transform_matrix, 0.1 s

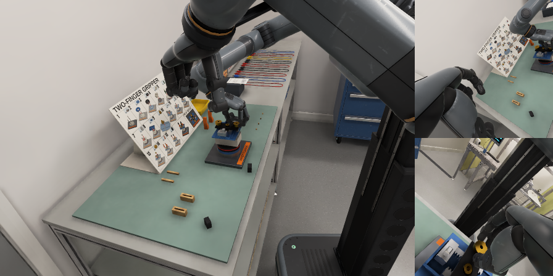R 420 -127 161, -7 0 -100, -98 18 7, 18, tips 17 28 123, 25 65 124, 6 62 124, -13 40 65. L 483 317 463, 0 -1 -100, -70 71 0, 32, tips 17 -13 109, 27 -79 110, 6 -44 75, -13 -40 67. Base. Camera 425 713 660, 11 -83 -55, -99 -7 -9
right matrix: -0.176 -0.982 -0.067 0.420 -0.984 0.177 -0.004 -0.127 0.016 0.065 -0.998 0.161; gripper: 0.018; thumb: 0.017 0.028 0.123; index: 0.025 0.065 0.124; middle: 0.006 0.062 0.124; ring: -0.013 0.040 0.065
left matrix: -0.714 -0.700 -0.001 0.483 -0.700 0.714 -0.005 0.317 0.004 -0.003 -1.000 0.463; gripper: 0.032; thumb: 0.017 -0.013 0.109; index: 0.027 -0.079 0.110; middle: 0.006 -0.044 0.075; ring: -0.013 -0.040 0.067
base: 0.000 0.000 0.000

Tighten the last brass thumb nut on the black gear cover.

right matrix: -0.270 -0.960 -0.067 0.419 -0.963 0.270 0.003 -0.127 0.016 0.066 -0.998 0.161; gripper: 0.003; thumb: 0.018 0.038 0.121; index: 0.025 0.061 0.124; middle: 0.006 0.057 0.123; ring: -0.013 0.040 0.062
